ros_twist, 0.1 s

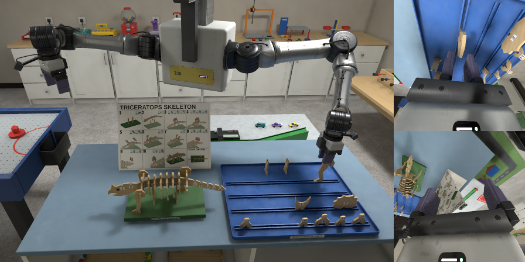R 463 -388 420, 0 0 -100, -40 -91 0, 94. L 179 614 138, 0 0 -100, 93 38 0, 24. Base. Camera 1171 410 813, -80 -28 -53, -34 94 0

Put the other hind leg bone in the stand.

right_twist: {linear: {x: 0.000, y: 0.000, z: 0.000}, angular: {x: 0.00, y: 0.00, z: 0.00}}
right_gripper: {position: 0.094}
left_twist: {linear: {x: -0.003, y: -0.001, z: -0.049}, angular: {x: 0.00, y: 0.00, z: 0.00}}
left_gripper: {position: 0.024}
cmd_vel: {linear: {x: 0.000, y: 0.000}, angular: {z: 0.00}}
